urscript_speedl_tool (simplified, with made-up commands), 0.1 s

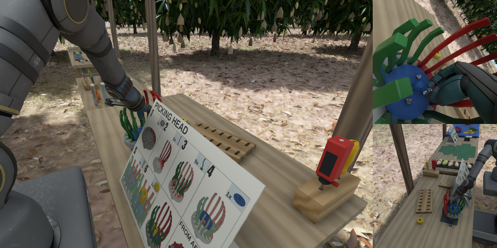R -145 362 677, 8 100 -4, 49 0 87, 5, tips 12 31 104, 20 50 105, 5 47 105. Base. Camera 479, 0 46 89, 100 0 0

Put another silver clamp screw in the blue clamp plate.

speedl(in_tool([0.000, -0.001, 0.017, 0.00, 0.00, 0.00]), a=5)
rq_move(246)
set_thumb([0.000, 0.000, 0.000])
set_index([0.000, 0.000, 0.000])
set_middle([0.000, 0.000, 0.000])
set_base([0.000, 0.000, 0.00])
